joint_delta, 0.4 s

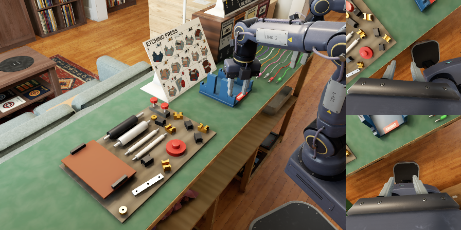R joints -61 27 -18 87 -7 80 43, 354 48 277, 3 0 -100, 7 -100 0, 50. L joints 8 -4 -1 106 -19 74 -25, 344 336 236, 2 -2 -100, -33 -94 1, 40. Torso joints 530. Base. Camera -262 890 773, 69 -35 -64, -44 -90 1

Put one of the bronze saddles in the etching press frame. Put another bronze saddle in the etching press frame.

R556588509516496368442490 L504611495491504382366499
